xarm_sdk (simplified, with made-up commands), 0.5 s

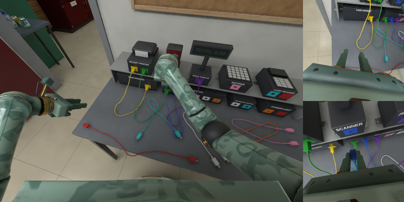R 583 -83 180, 49 -13 -86, -26 -97 0, 18. L 430 325 197, 58 -37 -72, -54 -84 0, 34. Base. Head 0 53. Camera 119 0 629, 60 0 -80, 0 -100 0
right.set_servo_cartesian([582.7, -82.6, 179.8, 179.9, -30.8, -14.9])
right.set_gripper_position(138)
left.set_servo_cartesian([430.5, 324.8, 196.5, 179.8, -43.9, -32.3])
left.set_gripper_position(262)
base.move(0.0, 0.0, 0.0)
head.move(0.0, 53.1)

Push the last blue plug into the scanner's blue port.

right.set_servo_cartesian([623.0, -99.0, 180.5, 179.9, -31.1, -15.5])
right.set_gripper_position(1)
left.set_servo_cartesian([430.7, 324.7, 196.5, 179.8, -43.8, -32.3])
base.move(0.1, 0.0, 0.0)
